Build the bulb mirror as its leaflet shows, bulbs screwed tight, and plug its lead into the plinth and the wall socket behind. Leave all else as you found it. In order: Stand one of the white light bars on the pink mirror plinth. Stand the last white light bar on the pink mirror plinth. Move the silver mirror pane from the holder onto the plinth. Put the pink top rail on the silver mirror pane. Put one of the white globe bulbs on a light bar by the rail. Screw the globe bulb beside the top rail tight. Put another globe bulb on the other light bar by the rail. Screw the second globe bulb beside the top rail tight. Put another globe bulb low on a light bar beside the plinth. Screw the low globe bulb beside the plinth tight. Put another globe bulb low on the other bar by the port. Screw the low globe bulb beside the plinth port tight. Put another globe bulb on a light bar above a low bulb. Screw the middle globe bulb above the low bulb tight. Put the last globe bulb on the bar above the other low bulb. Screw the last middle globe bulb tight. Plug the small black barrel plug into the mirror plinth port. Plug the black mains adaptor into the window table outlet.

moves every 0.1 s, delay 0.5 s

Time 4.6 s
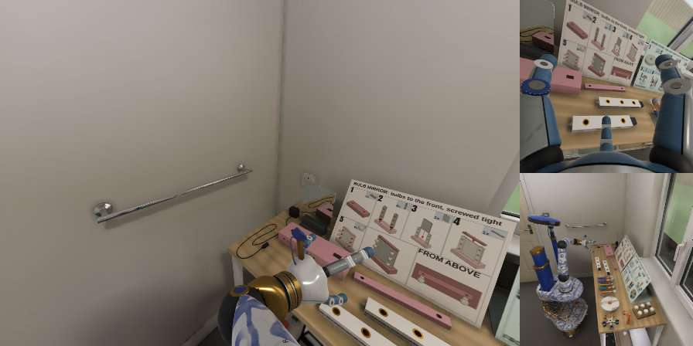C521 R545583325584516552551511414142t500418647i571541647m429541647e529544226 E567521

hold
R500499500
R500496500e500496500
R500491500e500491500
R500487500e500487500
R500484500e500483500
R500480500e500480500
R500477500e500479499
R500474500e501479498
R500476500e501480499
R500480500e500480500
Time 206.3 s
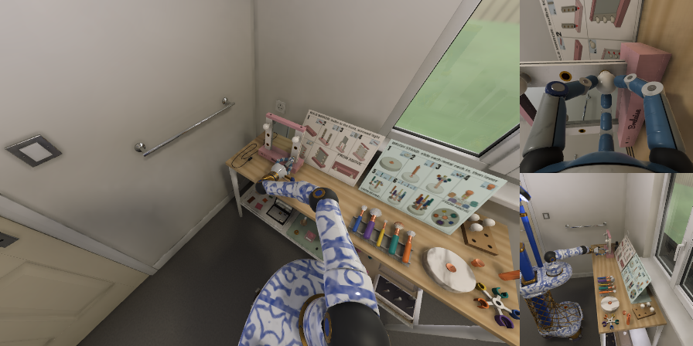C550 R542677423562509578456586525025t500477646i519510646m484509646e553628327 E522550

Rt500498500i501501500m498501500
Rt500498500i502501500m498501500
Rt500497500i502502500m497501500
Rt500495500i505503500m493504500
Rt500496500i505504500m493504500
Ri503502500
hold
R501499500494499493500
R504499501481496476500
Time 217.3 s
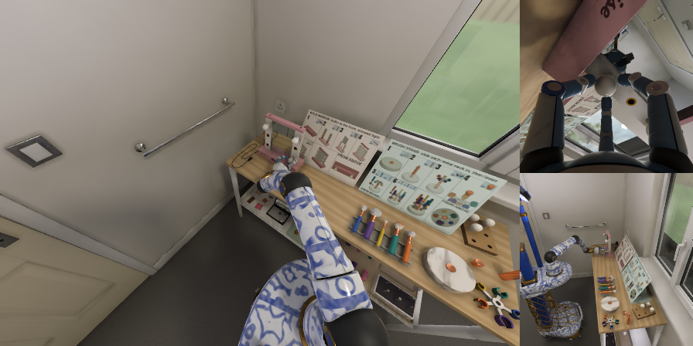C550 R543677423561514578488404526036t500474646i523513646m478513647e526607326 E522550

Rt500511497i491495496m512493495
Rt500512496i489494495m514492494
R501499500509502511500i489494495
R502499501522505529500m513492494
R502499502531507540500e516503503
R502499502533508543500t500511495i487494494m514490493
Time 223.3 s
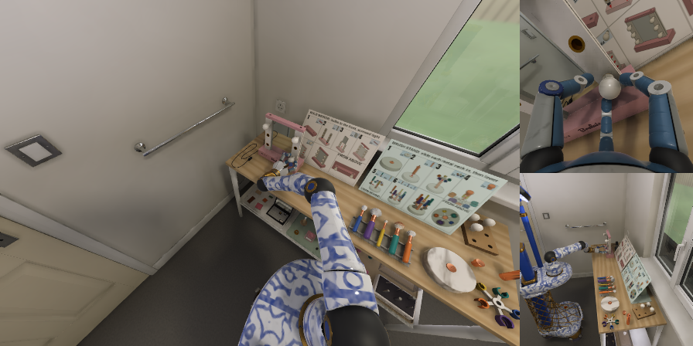C550 R543676425561513578531587461043t500470647i526515646m475515647e547617329 E522550

hold
hold
R500500499500500500500t500501500
Rt500505500i496498500
hold
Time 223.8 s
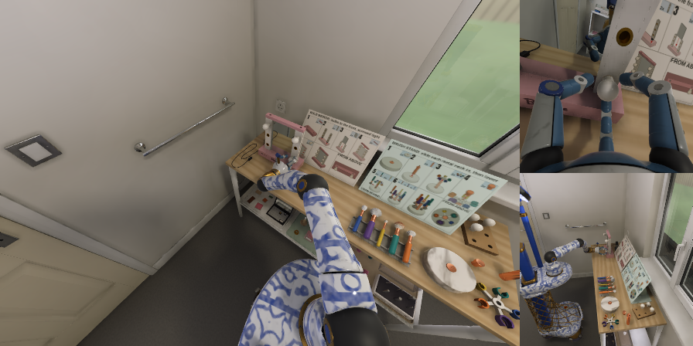C550 R543676425561513578576520438044t500470647i526515646m474515647e540612329 E522550

Rt500505500i496498500
Rt500505500i496498500
Rt500505500i496498500
Rt500505500i496498500
Rt500505500i496497500
Rt500505500i496497500
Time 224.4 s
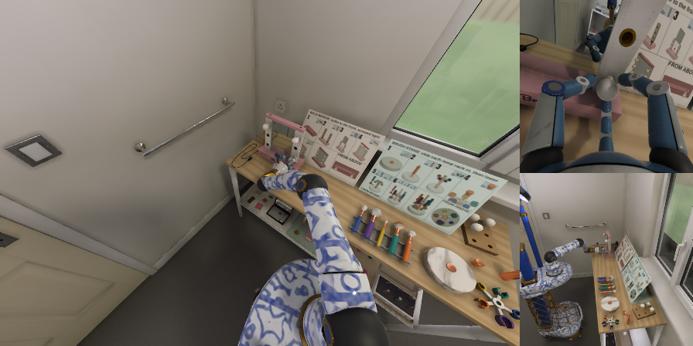C550 R543676425561513578576517437039t500474647i524514646m474515647e540612329 E522550

Rt500501499i499499499m503498499
Rt500505497i493496496m509495497
Rt500509495i488493493m514492494
Ri489494495m512493495
R500500499505501507500
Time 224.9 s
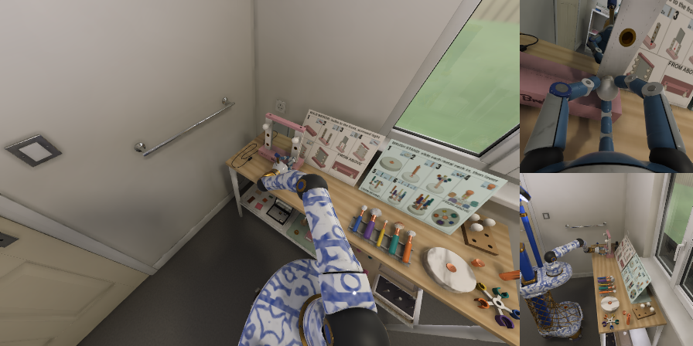C550 R543676425561513578576518437031t500481647i519511647m474515647e540612329 E522550

R500501497512502516500
R500501497515503521500
R500501497516504522500t500510496i486497494m510492496
R500500498517504522500t500511495i482498493m509490496
R500500499517504522500t500513494i479500492m510488495
R500500499514504518500m509487495
R500501499509503512500i479502492m509485494
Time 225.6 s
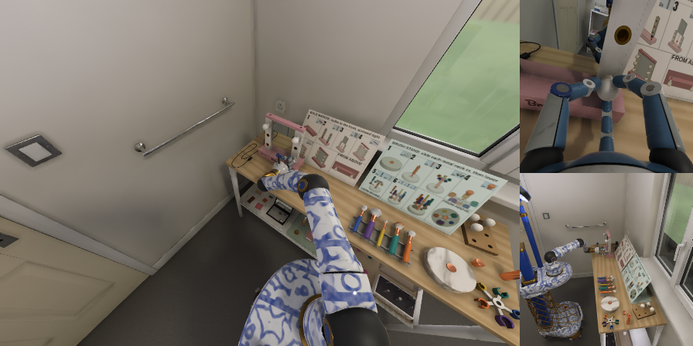C550 R543676424561514578572531438027t500482646i519508646m477515646e541612329 E522550

R500500500500500499500i480504492m509482493
Ri479506492m508481493
R500500500499500499500
Ri480506492m509480493
hold
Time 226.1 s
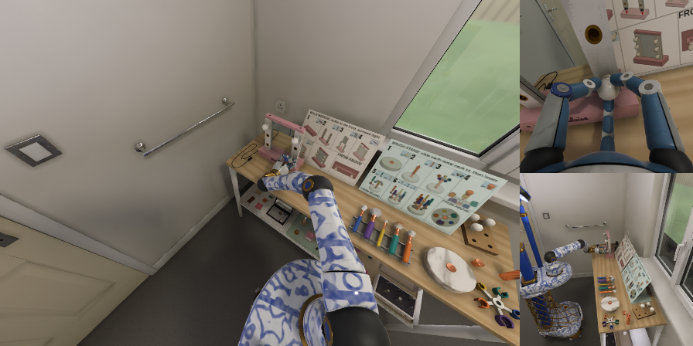C550 R543676424561514578548572449026t500483646i519503646m480517646e545614329 E522550

Rt501510495i483502493m511483494
R499501500t500504498i492502498m505493498
R499501499t500499500i500501500m500500501
Ri501501500m499500500
Rt500499500i501502500m498500500
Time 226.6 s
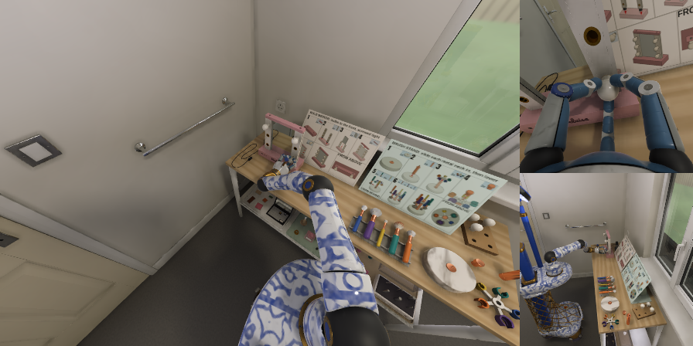C550 R543676424561514578549571449026t500484646i518504645m478517646e545614329 E522550

Rt500499500i501502500m497501500
Rt500497500i502503500m496502500
Rt500488500i507509500m493502500
Ri507510500m494500500
Ri504507500m497498500
Rm500497500
R499499499499500499500m502497500
R494498492496499494500m503497500
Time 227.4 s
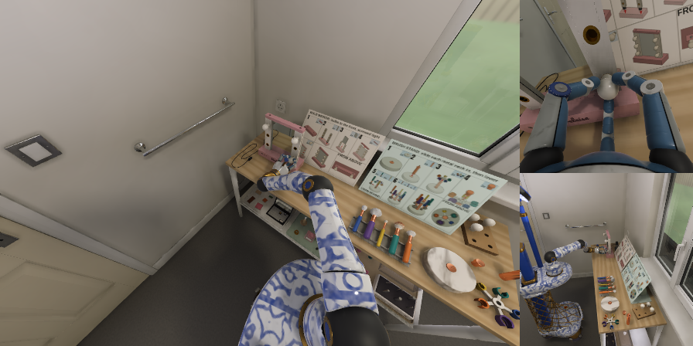C550 R543676424561514578548571449033t500480646i522506646m475519646e545614329 E522550

R489495483492498489500
R486490472490497487500
R487486462490498487500
R493481458493499492500
R499479458
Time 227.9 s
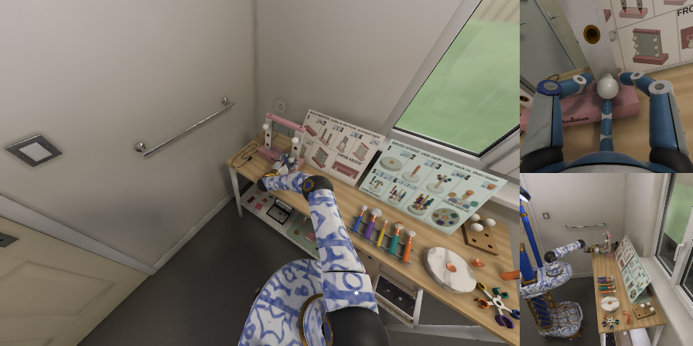C550 R543676424561514578549571449048t500469646i527515646m471517646e544614329 E522550

R503481463
R502484468
R502487475
R502490482
R501494491
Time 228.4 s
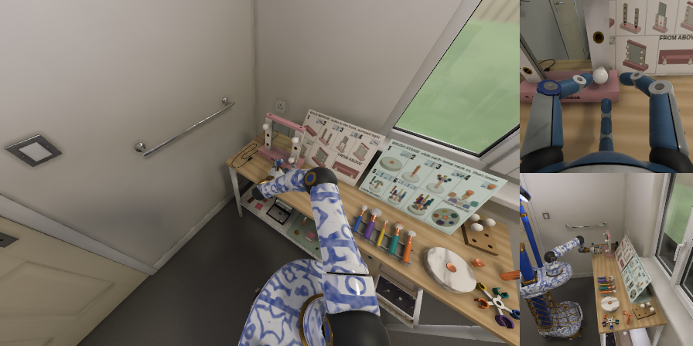C550 R537671409560514579563552442046t500469646i527515646m473515646e544601328 E522550

hold
R500500500
hold
hold
B501494500
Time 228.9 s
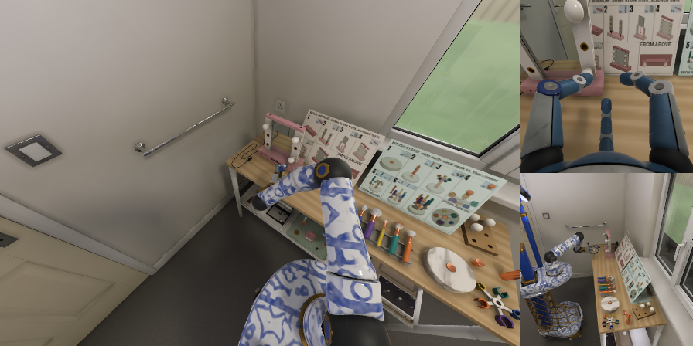C550 R538662391560515579564550442046t500469646i527515646m473515646e548590325 E522550

B503485500
B504475500
B506465500
B507455501
B508448501
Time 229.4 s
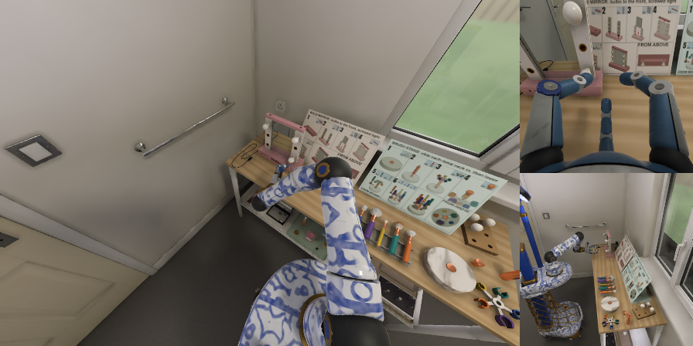C550 R538662390561515578563550441046t500469646i527515646m473515646e548590325 E522550

B510444501
B511439501
B511436500
B511434501
B510437501
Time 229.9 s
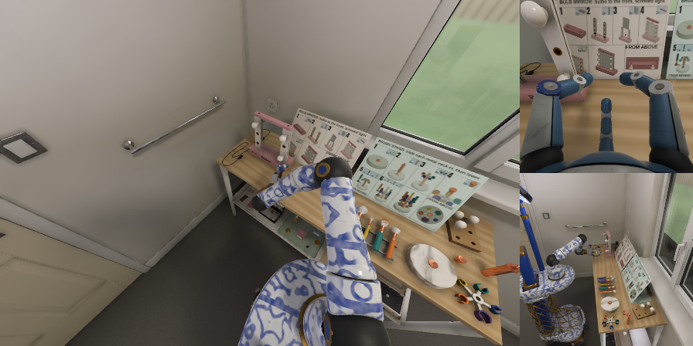C550 R538662390561515578563550441046t500469646i527515646m473515646e545590326 E522550

B510440501
B509445501
B508451500
B507459500
B506467501
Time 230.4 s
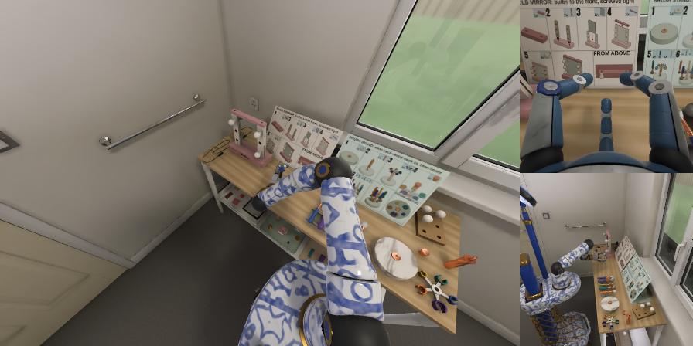C550 R538662390561515578563550441046t500469646i527515646m473515646e544590326 E522550

B504477500
B502489500
hold
hold
hold
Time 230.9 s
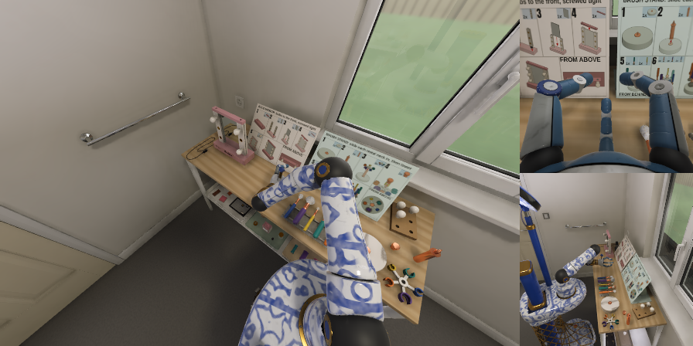C550 R538662390561515578563550441046t500469646i527515646m473515646e546590326 E522550

R501500499499500499500
R505500497494499496500
R510499495489497492500
R517499492483495487500
R521500490478495484500
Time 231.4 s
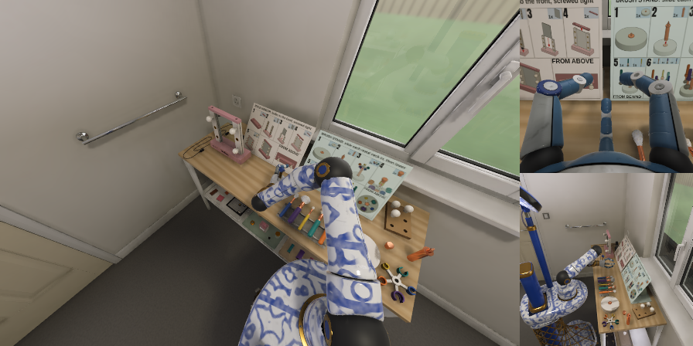C550 R538662390561515578563550441046t500469646i527515646m473515646e548590325 E522550

R526499487475493482500
R530499485473491482500
R534499484471490481500
R535499483471488482500
R536499482471487483500
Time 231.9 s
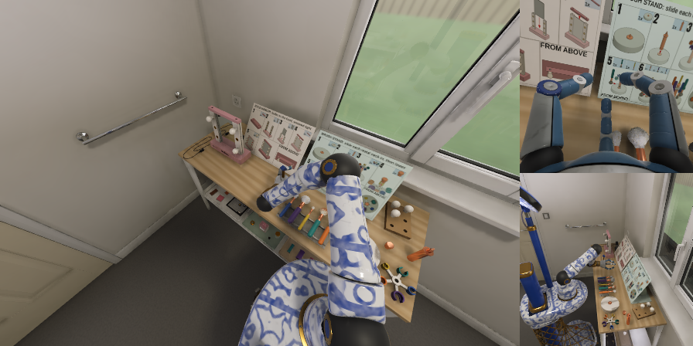C550 R543662387559521578573527437046t500469646i527515646m473515646e551584324 E522550

R538500481471486484500
R539500481471484485500e517470470
R540499481472483486500e516472468
R541499480472481488500e511474468
R540500480473480489500e507476470
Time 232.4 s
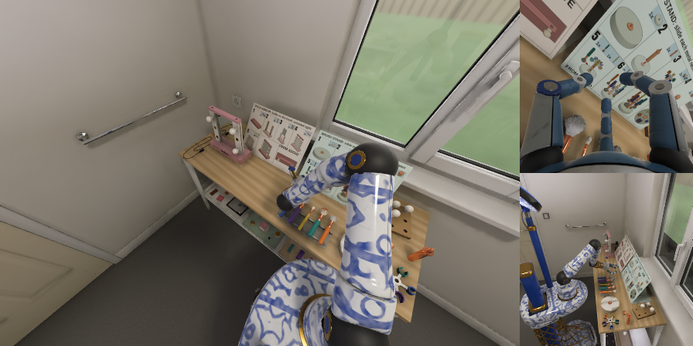C550 R561662378555541573583468455046t500469646i527515646m473515646e558567314 E522550

R542500480473478489500e505480473
R543500480473477490500e502484477
R543500480474476492500
R542500480475475493500
R541501480477474494500
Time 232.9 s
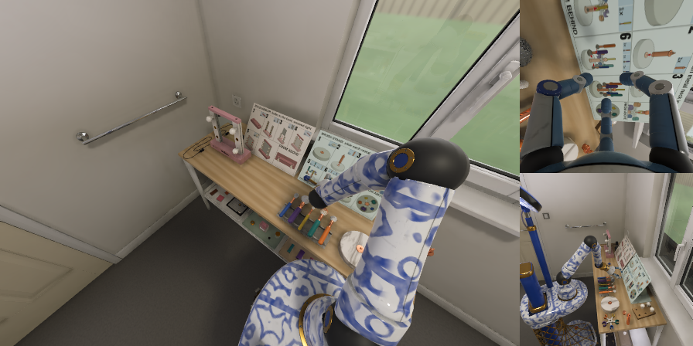C550 R580663369548561563577436503046t500469646i527515646m473515646e566552298 E522550

R541500481478472495500
R541500481479471496500
R541501480480470496500
R541502479482470494500
R540501480485469494500
